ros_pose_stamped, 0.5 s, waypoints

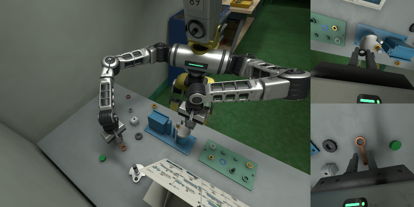R 535 -286 57, 0 0 -100, 93 -36 0, 26. L 390 52 180, 0 0 -100, -19 -98 0, 21. Base. Camera 786 74 764, -60 -29 -75, -38 92 -5
right_pose: {position: {x: 0.5345, y: -0.2862, z: 0.0572}, orientation: {x: 0.824, y: 0.567, z: 0.002, w: 0.001}}
right_gripper: {position: 0.0257}
left_pose: {position: {x: 0.3900, y: 0.0523, z: 0.1797}, orientation: {x: -0.995, y: 0.096, z: 0.001, w: 0.002}}
left_gripper: {position: 0.0208}
base: {forward: 0.0000, left: 0.0000, turn_left: 0.000}

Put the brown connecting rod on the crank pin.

right_pose: {position: {x: 0.5345, y: -0.2862, z: 0.0572}, orientation: {x: 0.824, y: 0.567, z: 0.002, w: 0.000}}
left_pose: {position: {x: 0.3806, y: -0.0066, z: 0.2024}, orientation: {x: -0.995, y: 0.104, z: 0.003, w: -0.001}}
left_gripper: {position: 0.0000}
base: {forward: -0.0002, left: 0.0000, turn_left: 0.000}
